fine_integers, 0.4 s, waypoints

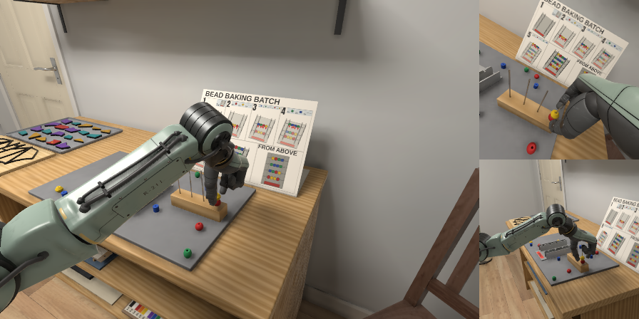R 580 -221 845, 3 17 -98, 99 -17 0, 17, tips 19 31 149, 20 81 150, 9 53 83, -13 49 75. Base. Camera 90 -430 1208, 85 27 -45, 30 -95 1
58021,-22118,84484,-23076,-19510,-2061,1686,1942,3105,14888,2028,8105,15020,852,5298,8322,-1345,4911,7544,0,0,0

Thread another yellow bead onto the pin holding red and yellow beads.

58026,-21988,86292,-23081,-19508,-2061,2011,1935,2911,14842,1979,8287,15027,784,5338,8813,-1346,4857,7883,-14,0,1
